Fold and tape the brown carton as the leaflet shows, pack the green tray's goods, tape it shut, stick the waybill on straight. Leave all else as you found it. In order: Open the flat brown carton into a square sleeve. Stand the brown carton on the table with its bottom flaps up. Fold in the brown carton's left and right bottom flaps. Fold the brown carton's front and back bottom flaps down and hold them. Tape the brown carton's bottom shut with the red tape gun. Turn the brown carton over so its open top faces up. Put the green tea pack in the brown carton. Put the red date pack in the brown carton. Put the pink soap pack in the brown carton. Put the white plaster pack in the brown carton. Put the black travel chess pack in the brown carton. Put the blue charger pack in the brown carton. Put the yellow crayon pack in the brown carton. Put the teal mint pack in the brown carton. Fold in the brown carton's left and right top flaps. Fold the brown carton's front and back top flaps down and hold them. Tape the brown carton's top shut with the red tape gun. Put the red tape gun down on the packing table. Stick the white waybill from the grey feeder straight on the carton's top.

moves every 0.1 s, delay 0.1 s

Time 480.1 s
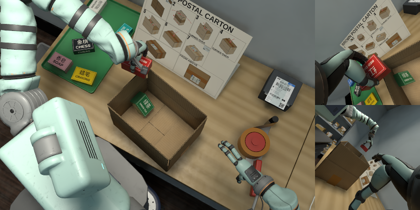C569 R555761302460581542454443567080t513469588i518610590m504611591e555738204 L487743374491599486453484413051t512494604i518430605m503430605e419670390

L530499454499512499500
L528502456499512499500
L522513465499510500500
L515526477499506500500
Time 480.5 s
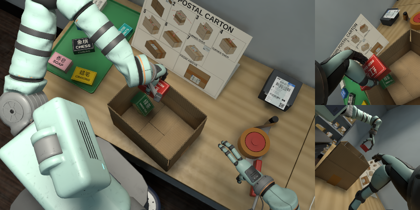C569 R555761302460581542454442567080t513469588i518610590m504611591e555738204 L500745355488598487438483423051t512494604i518430605m503430605e437669384

L507539488499503499500
L501549497
L499554500
L499555500
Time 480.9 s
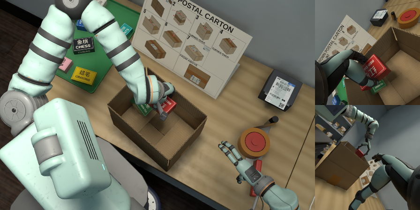C569 R555761302460581542454443567080t513469588i518610590m504611591e555738204 L503763351488598487435482426051t512494604i518430605m503430605e449681385

L498554499
L498554499
L499553500
L499550500
